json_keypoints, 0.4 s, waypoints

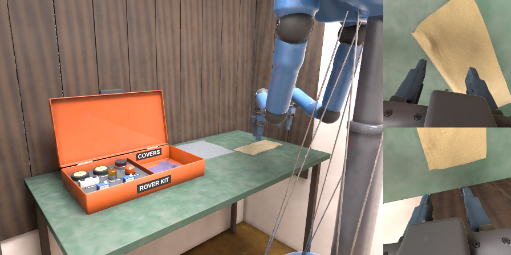R 460 -341 103, 7 0 -100, 100 4 7, 50. L 455 -97 85, 5 4 -100, 79 -61 2, 64. Base. Camera -490 1079 492, 77 -59 -24, -61 -79 1
{"right": {"points": [450.6, -341.7, 222.4, 424.5, -342.5, 100.1, 494.6, -339.9, 105.4]}, "left": {"points": [448.2, -102.1, 204.3, 488.1, -122.8, 85.3, 421.5, -71.3, 83.9]}, "base": [0.0, 0.0, 0.000]}

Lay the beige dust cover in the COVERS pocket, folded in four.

{"right": {"points": [450.4, -341.5, 222.4, 424.4, -342.3, 100.1, 494.5, -339.7, 105.4]}, "left": {"points": [473.1, -137.3, 199.6, 494.8, -173.3, 79.6, 459.9, -96.8, 79.8]}}
